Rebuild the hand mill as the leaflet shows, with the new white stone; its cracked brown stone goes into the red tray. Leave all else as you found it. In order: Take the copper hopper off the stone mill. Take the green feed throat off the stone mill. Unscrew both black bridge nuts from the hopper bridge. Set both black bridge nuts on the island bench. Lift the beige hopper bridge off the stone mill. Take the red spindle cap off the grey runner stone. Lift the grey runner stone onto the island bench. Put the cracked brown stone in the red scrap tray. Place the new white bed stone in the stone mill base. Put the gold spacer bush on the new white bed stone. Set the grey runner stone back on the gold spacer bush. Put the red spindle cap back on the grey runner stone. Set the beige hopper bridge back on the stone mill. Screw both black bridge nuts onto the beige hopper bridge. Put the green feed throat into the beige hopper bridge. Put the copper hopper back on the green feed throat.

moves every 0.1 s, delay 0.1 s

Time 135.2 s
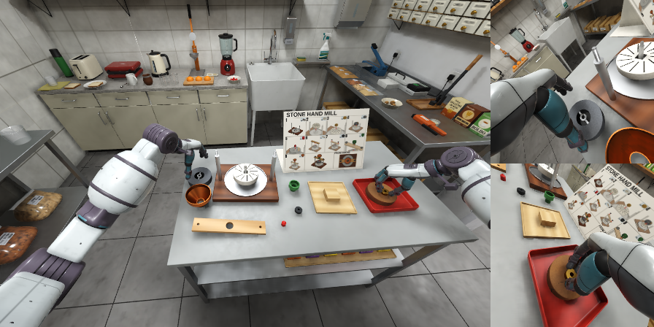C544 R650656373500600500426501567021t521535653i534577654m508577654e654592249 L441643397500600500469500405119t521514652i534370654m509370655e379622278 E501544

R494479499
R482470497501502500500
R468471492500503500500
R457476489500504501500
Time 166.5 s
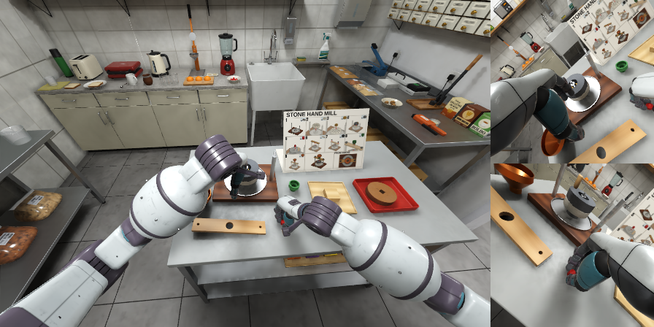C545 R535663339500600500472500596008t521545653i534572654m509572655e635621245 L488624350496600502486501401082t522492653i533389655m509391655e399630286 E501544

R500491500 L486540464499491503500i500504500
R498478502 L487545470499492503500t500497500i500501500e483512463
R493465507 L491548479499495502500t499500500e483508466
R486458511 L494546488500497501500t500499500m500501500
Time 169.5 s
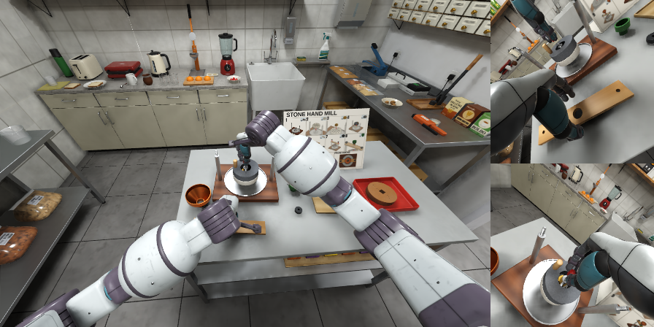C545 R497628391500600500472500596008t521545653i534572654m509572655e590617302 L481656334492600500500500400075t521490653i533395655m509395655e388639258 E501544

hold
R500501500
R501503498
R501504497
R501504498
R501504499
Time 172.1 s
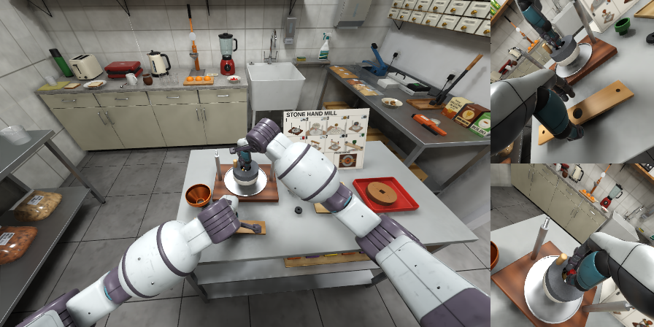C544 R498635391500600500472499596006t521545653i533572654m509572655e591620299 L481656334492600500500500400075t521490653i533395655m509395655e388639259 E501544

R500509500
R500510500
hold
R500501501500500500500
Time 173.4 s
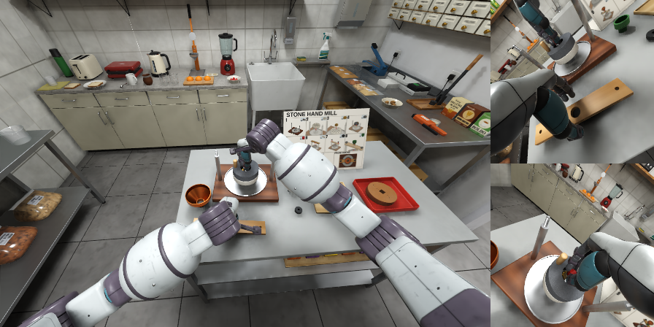C545 R498635390500600500472500596007t521545653i534572654m509572655e591620298 L481659334491600500500500400074t521489653i533395655m509395655e388640257 E501544

Rt500499500 L500510499t500490500i500510500m500510500
Rt500499500i500501500m500501500 L499503500t500489500i500510500m500510500
Rt500497500i500502500m500502500 Lt500490500i500511500m500511500
Rt500492500i500507500m500507500 L500500500t500491500i500506500m500502500
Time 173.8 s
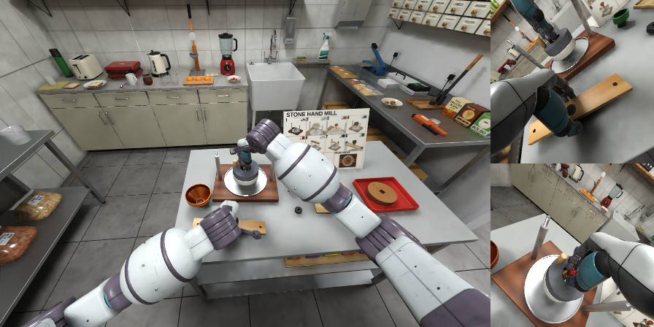C545 R498635390500600500472500596010t521543653i534574654m509574655e591620299 L481663334491600501500501400052t522478653i533406655m509407655e387640254 E501544

Rt500487500i500512500m500511500 Lt500497499i500502499m499503498
R500500500t500486500i500509500 Lt501487497i499505498m499507497
Rt500487501i500506501m500503500 Lt502478495i499511497m499512496
Ri500500501 Lt502475495i499512498m500512497
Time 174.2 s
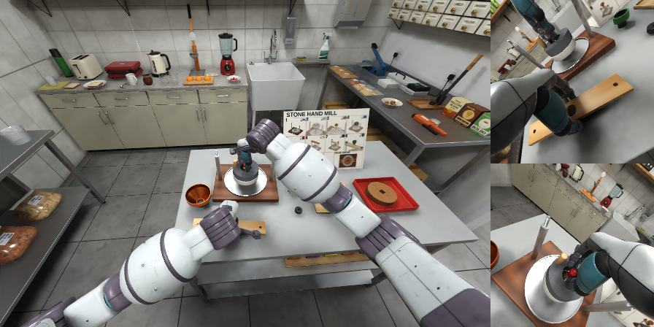C545 R498635390500600500472500596030t521533653i534584654m509583654e591620299 L481663334492600501500501400048t522477653i533409654m509409654e387640254 E501544

Rt501500500m500499500 Lt502474495i499513498m500514497
R500499500t501505500i500499500 Li499513498
R500489500t501513498i499496499m500495499 Lt501474494
R500476500t501520496i499492498m499492497 Lm499513496
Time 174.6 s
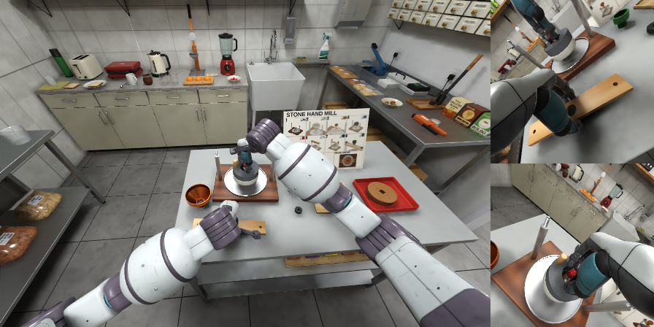C545 R498635390499600500472500596035t521528653i534584655m509583655e591620299 L481663334492600501500501400046t522476653i533410654m509410655e387640254 E501544

R502462498t501520495i499491498m499491497
R507457492500499499500t499491502i501505501m500506501
R519471479499498499500t499482503i501510501m501512502
R530490466499496500500t499482503
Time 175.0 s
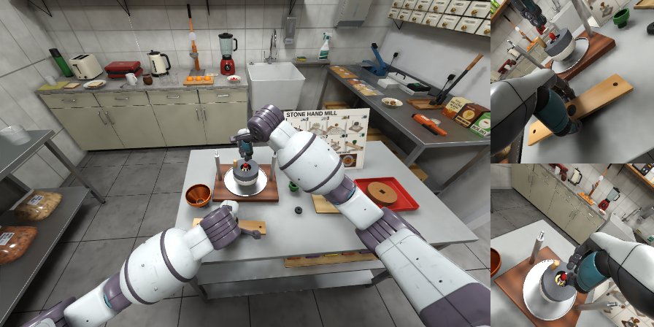C545 R499620389500600501472499596010t522547650i533577653m508577652e592615303 L481663334492600501500501400046t522476653i534410655m509410655e387640254 E501544

R536503459499495500500i500504500m500504501
R538506459499495500500e545502465 L501498500
R538509461499496500500e546499462 L500487500
R539513464499495500500 L500474502
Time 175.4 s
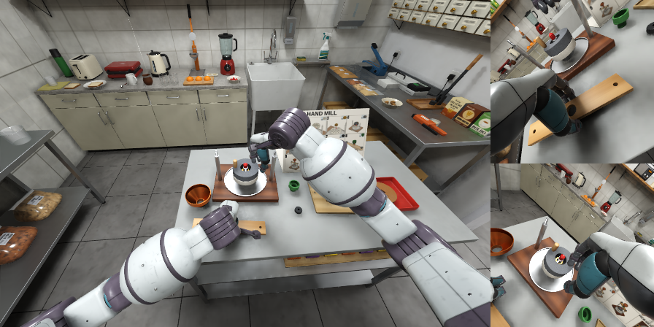C545 R513619373500600501466499594037t521529653i534587654m509587655e608616291 L481663334492600501500501400046t522476653i534410655m509410655e387640255 E501544

R541519468499495500500 L502463509e509496524
R543522474499495500500 L506456518499500500500e514494534
R545527481499494500500 L509455529499500499500e520492540
R545530486499494501500 L511460537499500499500e523491542
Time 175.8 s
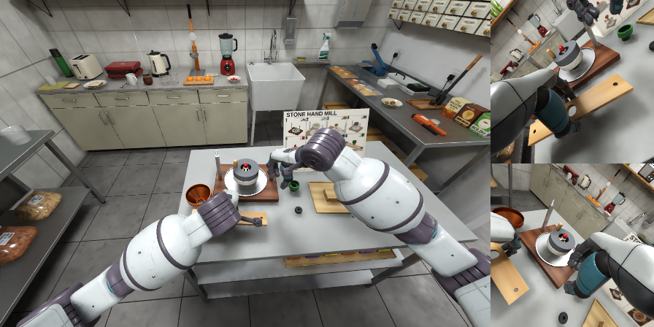C544 R531626359500600501459499591038t521529653i534587654m509587655e628615272 L482649338492600501500501400046t522476653i534410655m509410655e391638264 E501544

R542536488498495501500 L512464541499500499500e524490542
R537537491499496500500 L511464542500500499500e524487541
R526540494500497500500 L511464541500500498500e523484539
R515543496 L511464541
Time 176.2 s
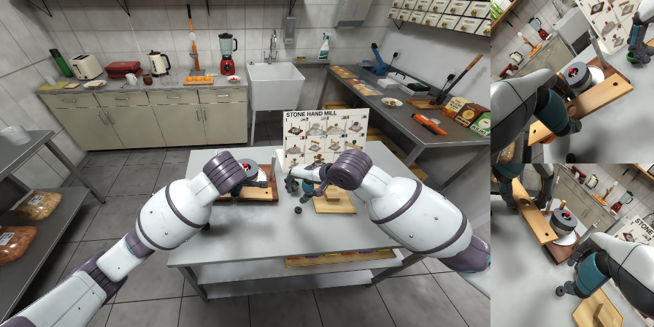C545 R548640354500600500452500588038t521529653i534587654m509587655e642608254 L487632355494600500500500400046t522476653i534410655m509410655e401633282 E501544

R506536498500499500500 L511464541500500498500
R501524499 L511464542
R500511500 L511464541501500498500
R500504500 L511467540501500498500
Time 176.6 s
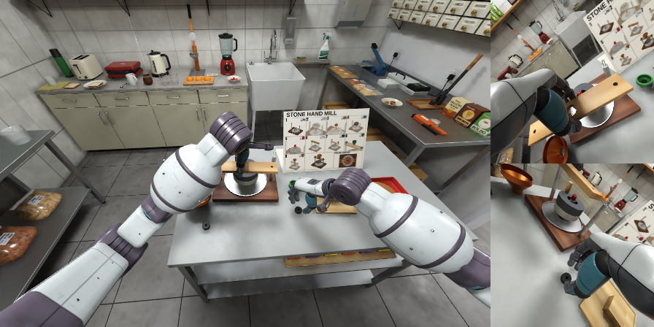C545 R552655353500600500450500587038t521529653i534587654m509587655e643610247 L492617372497600499499499400046t522476653i534410655m509410655e412625298 E501544

L511479538
L509494535500500499500e511486516
L505509521
L502515508501500499500
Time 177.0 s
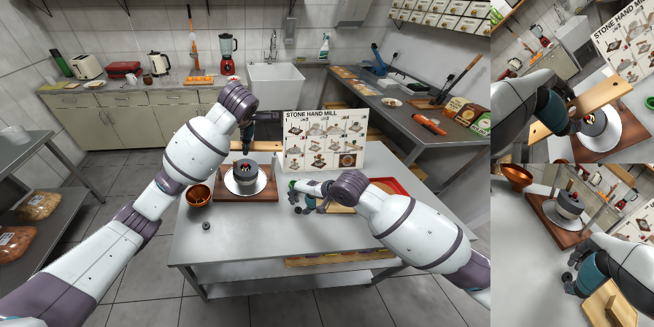C545 R552656353500600500450500587038t521529653i534587654m509587655e643610247 L497607389498600498499498400046t522476653i534410655m509410655e420616309 E501544

L500512500
hold
hold
L500501500
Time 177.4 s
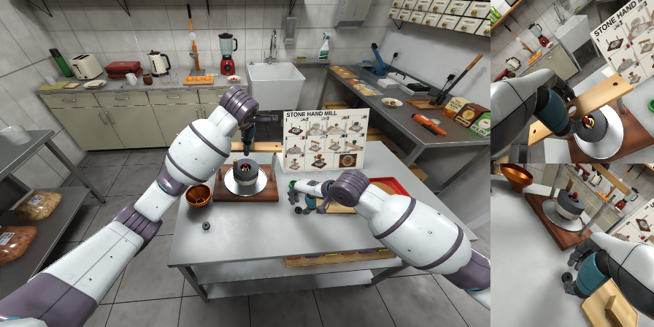C545 R553656353500600500450500587038t521529653i534587654m509587655e643610247 L497611391499600499499499400046t522476653i534410655m509410655e420618308 E501544

L500501500
hold
hold
hold
L500502500
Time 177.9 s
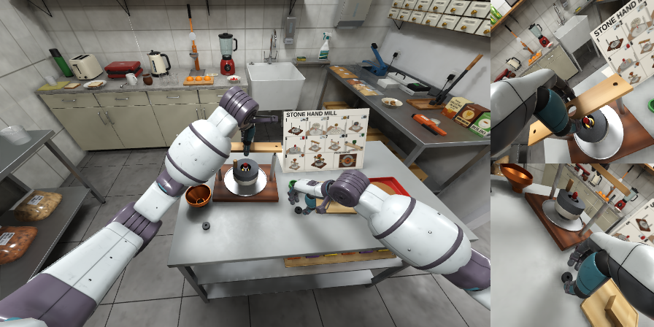C545 R552656353500600500450500587038t521529653i534587654m509587655e643610247 L497612391499600499499499400046t522476653i534410655m509410655e419618308 E501544

L499505500
L499506500
L499505500
L500505500
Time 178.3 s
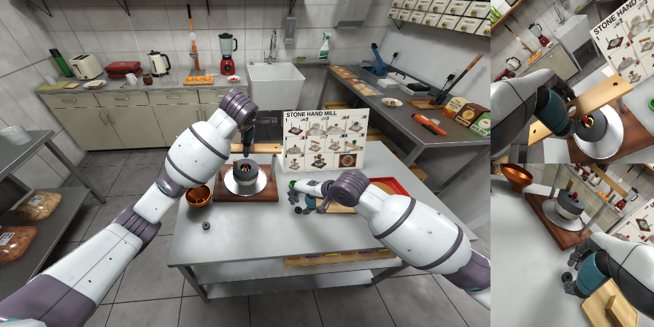C545 R552656353500600500450500587038t521529653i534587654m509587655e643610247 L497614391499600499499499400046t522476653i534410655m509410655e419619307 E501544

L500505500
L500505500
L500505500
L500506500
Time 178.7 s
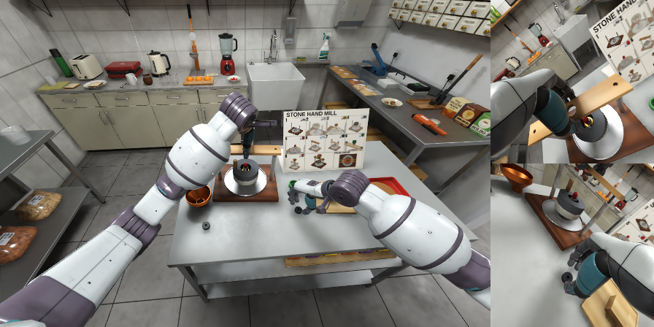C545 R552656353500600500450500587038t521529653i534587654m509587655e643610247 L497616391499600499499499400046t522476653i534410655m509410655e419620306 E501544

L500505500
L500505500
L500505500
L500505500
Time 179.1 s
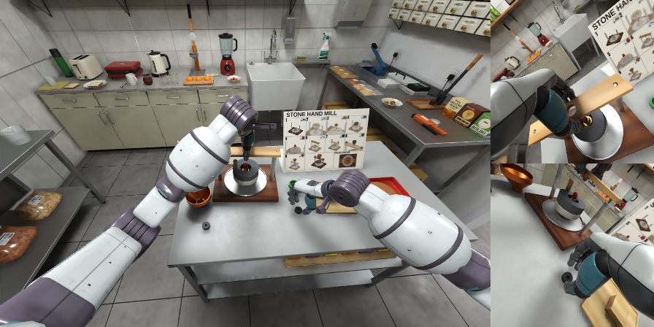C545 R552656353500600500450500587038t521529653i534587654m509587655e643610247 L497618391499600499499499400046t521476653i534410655m509410655e418621305 E501544

L500505500
L500505500
L500506500
L500505500
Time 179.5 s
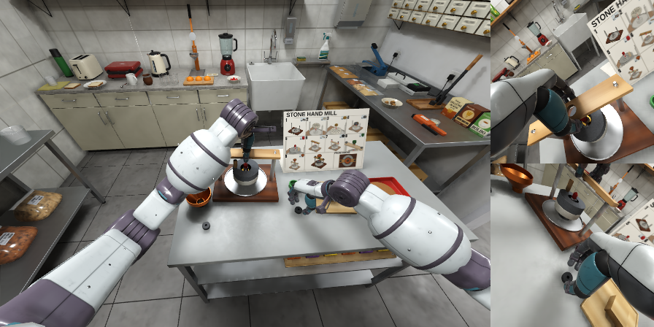C545 R552656353500600500450500587038t521529653i534587654m509587655e643610247 L497621391499600499499499400046t521476653i534410655m509410655e418622304 E501544

L500505500
L500506500
L500500500
hold
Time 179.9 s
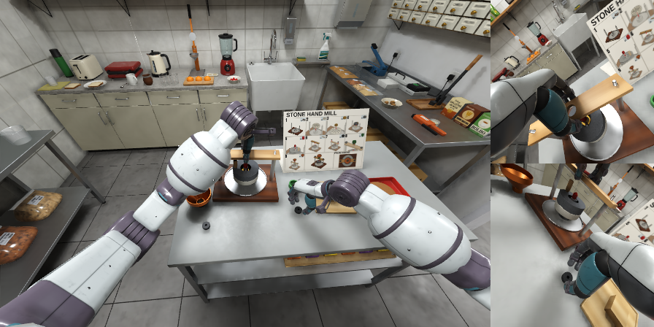C544 R552656353500600500450500587038t521529653i534587654m509587655e643610247 L497622392499600499499499400046t521476653i534410655m509410655e418622304 E501544

hold
hold
hold
hold
Lt502478496i499511498m500511497
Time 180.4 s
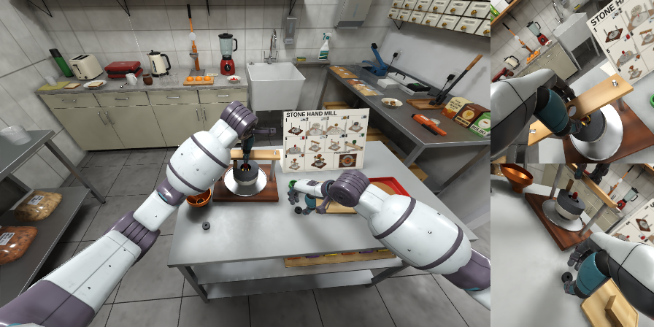C545 R552656353500600500450500587038t521529653i534587654m509587655e643610247 L497622391499600499499499400046t522477653i534410655m509410655e418622303 E501544

L500501500t501491499i499505500m500505499
Lt500501500i500499500m499500500
Lm500499500
L500501500i500499500
Lt500500499i500499500m500499500
Lt500502500i500498500m500498500
L500497500t500505500i500494500m500493500
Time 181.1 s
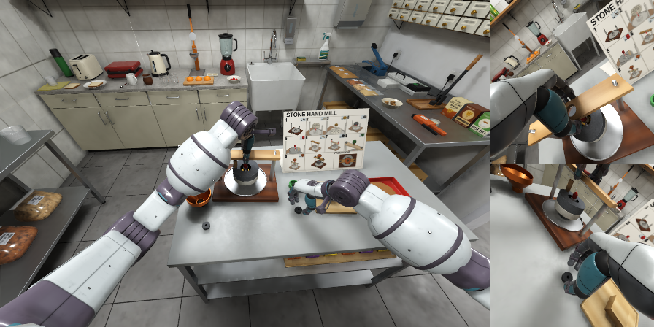C545 R552656353500600500450500587038t521529653i534587654m509587655e643610247 L497622391499600499499499400051t521479653i534407655m509408655e418622303 E501544

L500487500t500507501i500493500m500492500
L499476498t500504500
L495471489500502500500
L490473477500504500500t500496500i500502500m500503500
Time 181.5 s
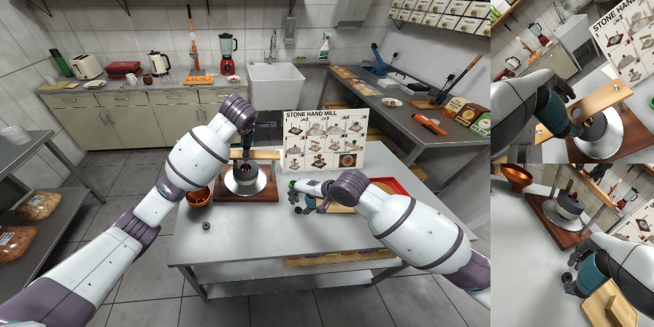C545 R552656353500600500450500587038t521529653i534587654m509587655e643610247 L497615390500600499499499400064t521485653i534401655m509400655e419621305 E501544

L482488465500506500500t500492500i500506500m500507500
L477504455500508500500t500489500i500509500m500510500
L475512451499509500500t500490500i500505500m500506500e462515468
L476513451499509500500t500497500i500506500m500506500
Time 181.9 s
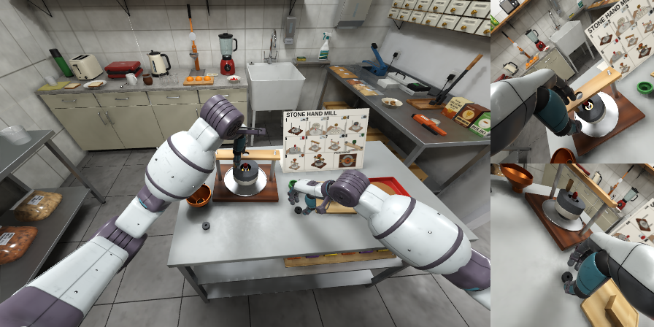C545 R552656353500600500450500587038t521529653i534587654m509587655e643610247 L489612374500600500489500401048t521476653i534408655m509408655e410623300 E501544

L475515453499510500500t500497500i500505500
L474520454499510500500i500503499m500503499
L472524458499511500500t501489498i500506499m500506498
L471529462499511500500t500500499i500501500m500501500
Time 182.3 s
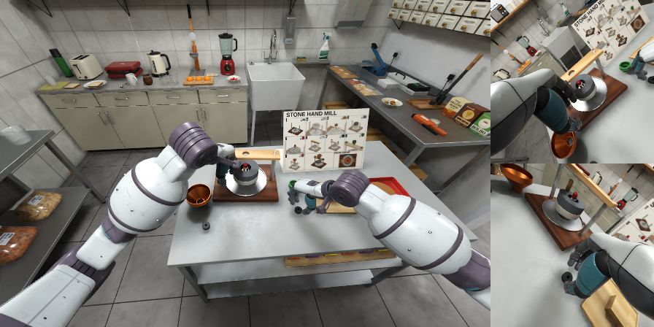C545 R552656353500600500450500587038t521529653i534587654m509587655e643610247 L478618354499600501475501403038t522471653i533413654m509413654e392628283 E501544

L469534467499511500500t500502500i500499500
L469538471499512499500
L470541475499511499500i500499500m500499500
L474544478499510500500
